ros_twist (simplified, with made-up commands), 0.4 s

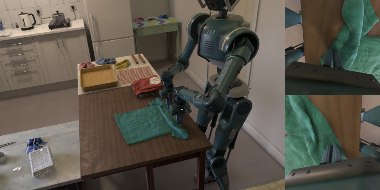R 309 -100 796, 0 9 -100, -100 -1 0, 8. L 311 85 795, 1 -8 -100, 100 0 1, 7. Base. Camera 733 1238 1656, -16 -86 -48, -97 23 -9

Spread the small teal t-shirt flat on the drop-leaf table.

right_twist: {linear: {x: -0.008, y: 0.001, z: -0.003}, angular: {x: 0.00, y: 0.00, z: 0.01}}
right_gripper: {position: 0.009}
left_twist: {linear: {x: -0.012, y: 0.001, z: -0.001}, angular: {x: 0.00, y: 0.00, z: 0.02}}
left_gripper: {position: 0.009}
cmd_vel: {linear: {x: 0.000, y: 0.000}, angular: {z: 0.000}}
